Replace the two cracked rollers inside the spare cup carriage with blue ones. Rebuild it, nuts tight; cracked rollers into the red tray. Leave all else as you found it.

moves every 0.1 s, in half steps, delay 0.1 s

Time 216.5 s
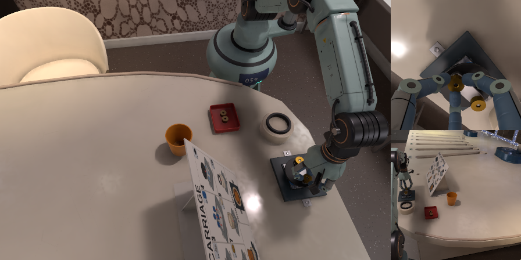C557 R580664316500600500456500590022t500481647i516510646m482509647e572578399

hold
Rt500497500i502501500m498501500
Rt500498500i502500500
R500500500500498500500m500501500
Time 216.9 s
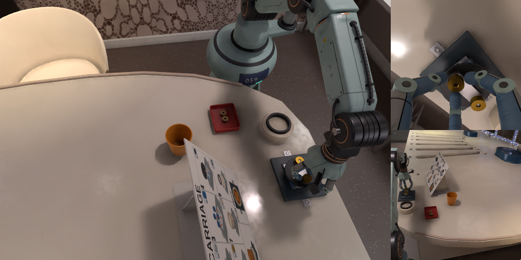C557 R580664316500600500456500590030t500477647i519512646m479511647e572578399

R500500500500484500500
R500500500500466500500
R500500500500438500500
R500500500500412500500
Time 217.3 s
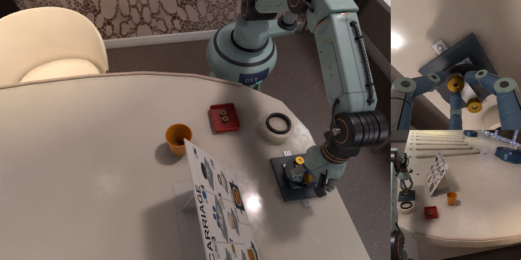C557 R580664316500600500433500574031t500476647i520512646m479512647e572578399

R500500500500400500500
R500500500500398500500
R500500500500398500500
R500500500500400500500
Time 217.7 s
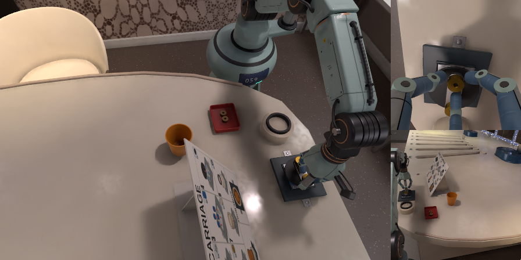C557 R580664316500600500400500506031t500476647i520512646m479512647e572578399

R498500501500398500500
R498500501500396500500
R500498500500398500500
R500500500500398500500
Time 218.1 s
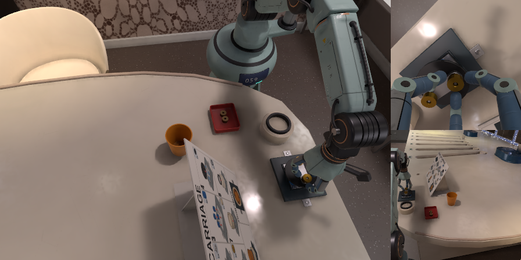C557 R580664316500600500424500435031t500476647i520512646m479512647e572578399

R500500500498398501500
R500500500500398500500
R500500500500398500500
R500500500500398500500
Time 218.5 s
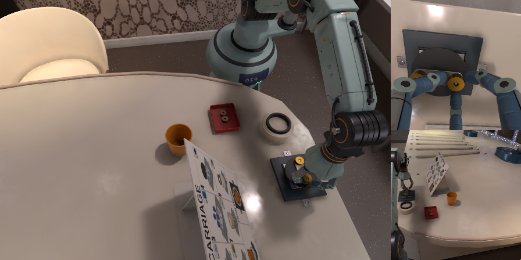C557 R580664316500600500493500400031t500476647i520512646m479512647e572578399

R500500500500400500500
R500500500500398500500
R500500500498398501500
R500500500498400501500
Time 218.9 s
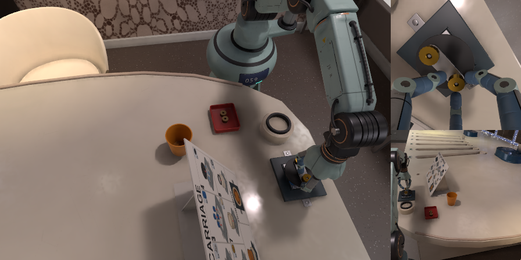C557 R580664316500600500558500418031t500476647i520512646m479512647e572578399

R502500499501400502500
R500500500501400502500
R500500500500398500500
R500500500500396500500
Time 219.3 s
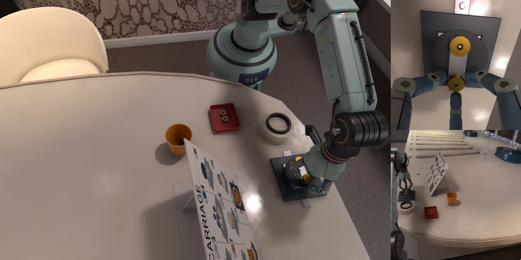C557 R580664316500600500600500491031t500476647i520512646m479512647e572578399

R500500500500398500500
R500500500500398500500
R500500500498398501500
R500500500498398501500
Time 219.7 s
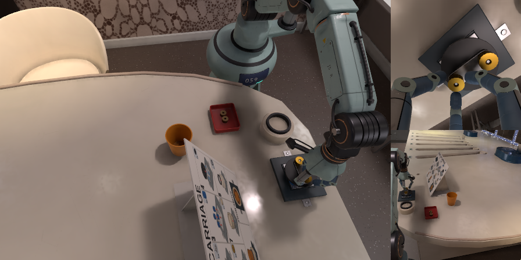C557 R580664316500600500577500563031t500476647i520512646m479512647e572578399

R500500500500398500500
R500500500500404500500
R500500500500440500500
hold
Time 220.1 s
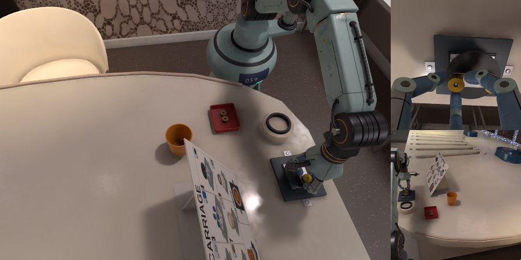C557 R580664316500600500524500597031t500476647i520512646m479512647e572578399

R500500500500496500500
Rt500506500i497498501m504498500
hold
Rt500506500i496498500m504497500
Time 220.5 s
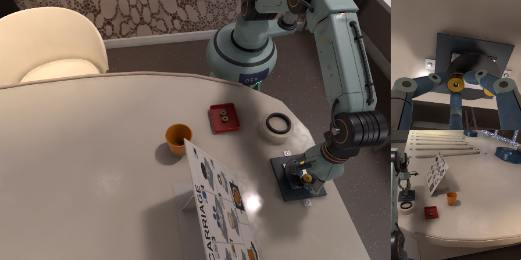C557 R580664316500600500522500598025t500480647i518511647m482511647e572578399

Rt500506500i495497500m504497500
Rt500501500i495497500m501500500
Rt500504498i496497498m504498498
Rt500510495i489494494m512493494
Rt500515492i484491489m517490490
R500500500500508500500t500512494i487493492m514492492
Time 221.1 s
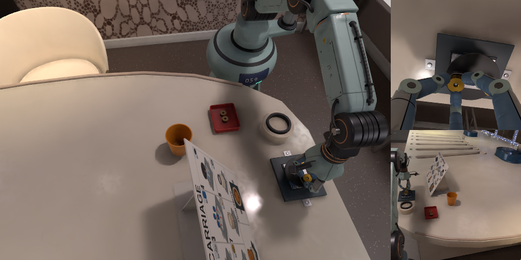C557 R580664316500600500522500597020t500483647i515509647m484509646e572578399

R500500500500544500500t500511495m513492493
R500498500500582500500
R500498500500598500500t500512494i485494492m514490492
R500500500500602500500t500513494i482493491m515489491
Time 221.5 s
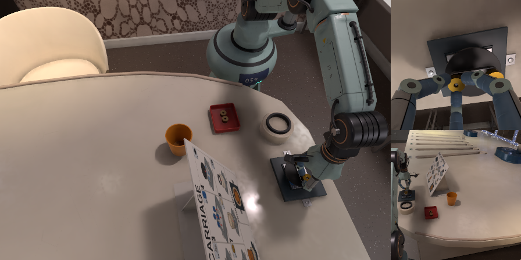C557 R580664316500600500567500574019t500483646i516508646m485510646e572578399

R500500500500604500500t500515493i481492490m517488490
R500498500500604500500i480492489m517488489
R502498499500602500500
R502500499500602500500
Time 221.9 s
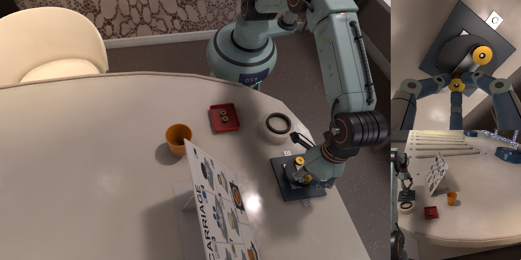C557 R580665316500600500600500505019t500484646i516508646m485510646e572578399

R500498500502602499500
R500498500501602497500
R500500500500604500500
R500498500500602500500
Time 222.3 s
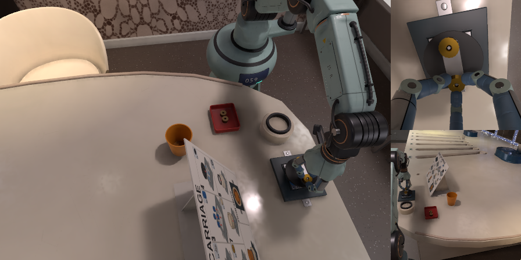C557 R580665316500600500574500433019t500484646i516508646m485510646e572578399

R500498500500602500500
R499500498500604500500
R499500498500602500500
R498498501499602498500
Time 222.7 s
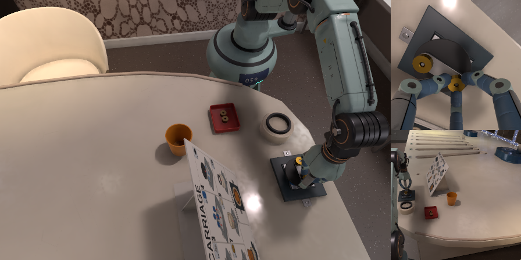C557 R580665316500600500515500401019t500484646i516508646m485510646e572578399

R497498499499602498500i479493489m516487490
R499500498500602500500
R500500500500604500500
R498500501500600500500
